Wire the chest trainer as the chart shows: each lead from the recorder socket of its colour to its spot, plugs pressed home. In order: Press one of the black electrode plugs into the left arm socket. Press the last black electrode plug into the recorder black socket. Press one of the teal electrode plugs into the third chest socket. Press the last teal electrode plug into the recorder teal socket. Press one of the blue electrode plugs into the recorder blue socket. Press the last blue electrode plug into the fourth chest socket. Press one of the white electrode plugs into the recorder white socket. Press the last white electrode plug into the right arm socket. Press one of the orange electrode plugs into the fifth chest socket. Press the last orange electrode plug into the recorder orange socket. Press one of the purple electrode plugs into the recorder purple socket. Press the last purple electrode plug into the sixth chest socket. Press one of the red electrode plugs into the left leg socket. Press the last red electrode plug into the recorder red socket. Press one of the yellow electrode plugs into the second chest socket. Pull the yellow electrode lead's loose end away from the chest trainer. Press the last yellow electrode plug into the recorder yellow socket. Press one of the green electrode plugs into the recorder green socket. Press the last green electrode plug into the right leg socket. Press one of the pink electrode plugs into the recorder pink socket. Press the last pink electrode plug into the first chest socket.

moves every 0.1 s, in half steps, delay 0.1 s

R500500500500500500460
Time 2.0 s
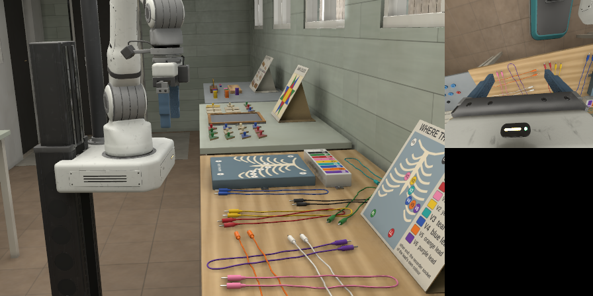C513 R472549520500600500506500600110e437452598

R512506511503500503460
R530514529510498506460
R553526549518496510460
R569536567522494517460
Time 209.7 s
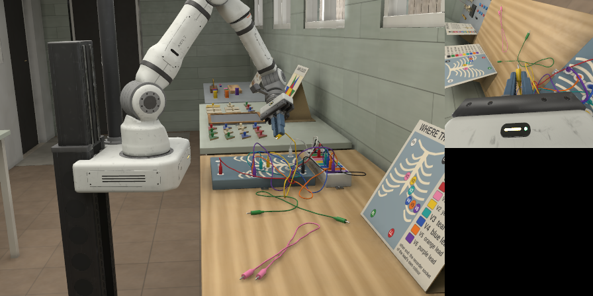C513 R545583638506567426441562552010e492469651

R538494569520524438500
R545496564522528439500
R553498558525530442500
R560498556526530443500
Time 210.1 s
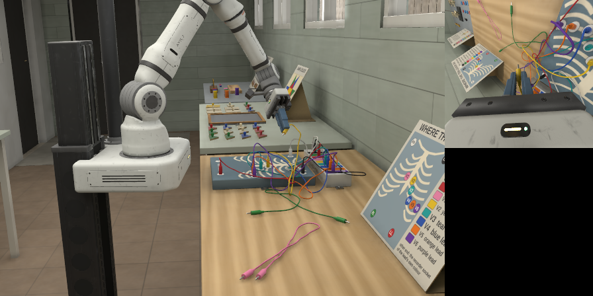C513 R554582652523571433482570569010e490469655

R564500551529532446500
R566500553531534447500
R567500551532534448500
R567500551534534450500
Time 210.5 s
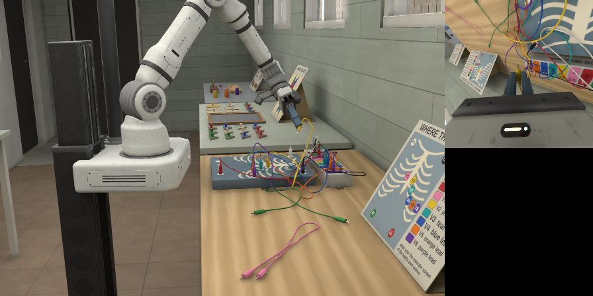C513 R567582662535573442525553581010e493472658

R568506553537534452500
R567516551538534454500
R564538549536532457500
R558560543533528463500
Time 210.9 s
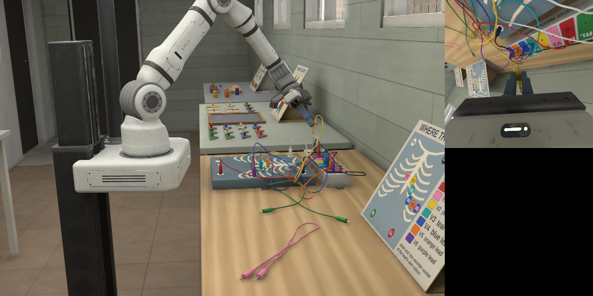C513 R581585673546573450557519580010e498478661

R542580531524520473500
R524588518516512485500
R509580508508504494500
R501564501
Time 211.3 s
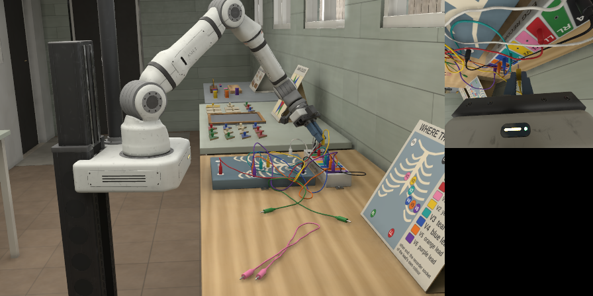C513 R587602677551573454566501575010e506489667

R499536499501500499500
hold
R499500501
hold
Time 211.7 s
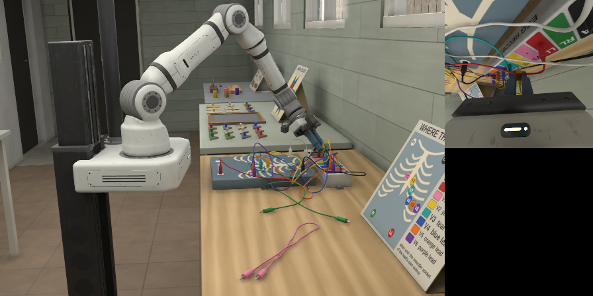C513 R587607677551573455566500575010e507492668

hold
R499500499
hold
hold
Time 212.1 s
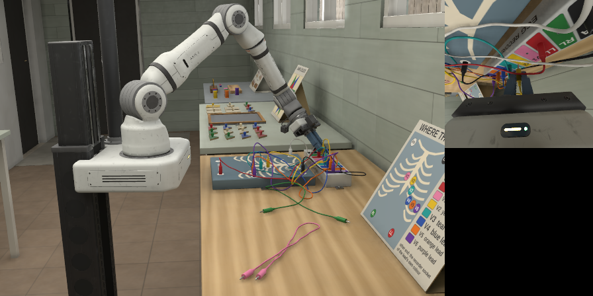C513 R587607677551573455566500575010e507492668

hold
hold
hold
hold
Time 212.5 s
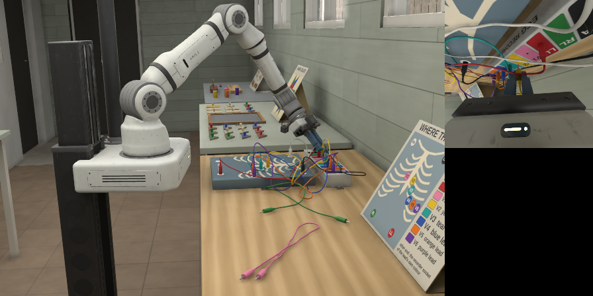C513 R587607677551573455566500575010e507492668

R500506497
R501514496
R501518496
R500516500
R500516500
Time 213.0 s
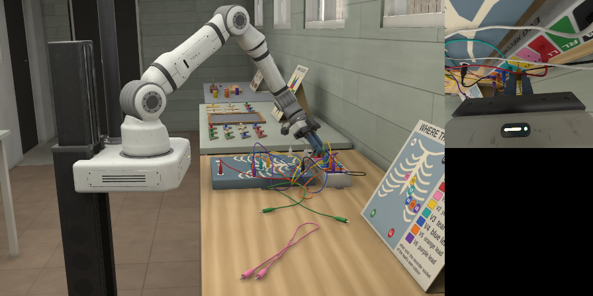C513 R587609677551573455566500575010e509494669

R500516500
R500512500
hold
R500506500
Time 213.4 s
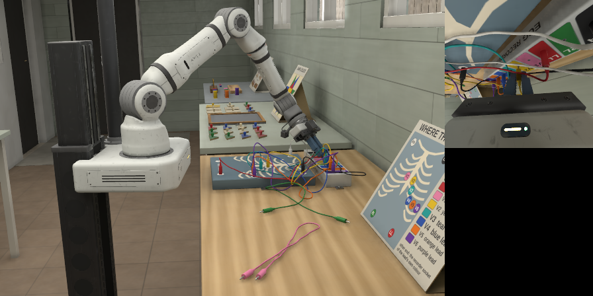C513 R587612677552573455566500575010e509495669

hold
hold
R500510500
R500516500
R500518500
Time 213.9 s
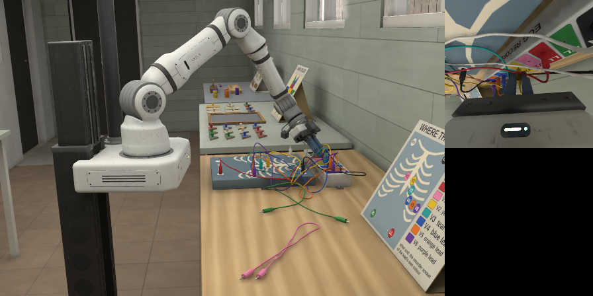C513 R587612677552572455566500575010e510496669

R500520500
hold
hold
hold
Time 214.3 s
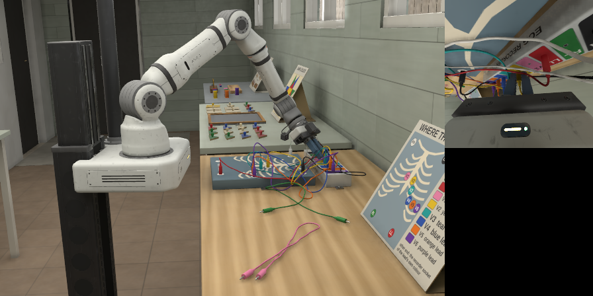C513 R587613677552572454566500575010e510497670

R500504500
R500500500500500503510
hold
R500498500501500501500
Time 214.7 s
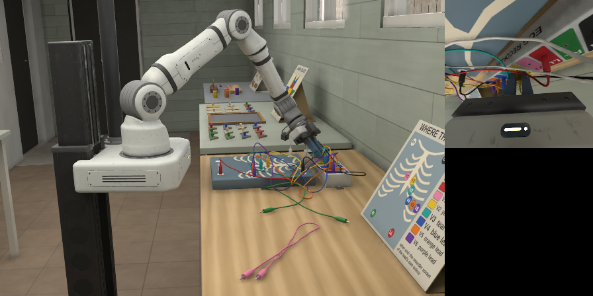C513 R587614677551573454566500575017e510496670

hold
R496496502
R484478512
R469456526
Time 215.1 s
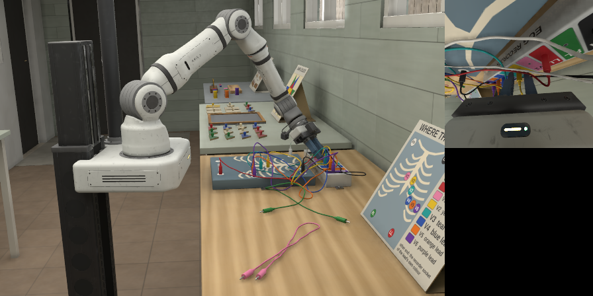C513 R586612677551573455566500575020e509495670

R458428535501498499500
R455412532
R466398502495496503500
R477400463485492511500
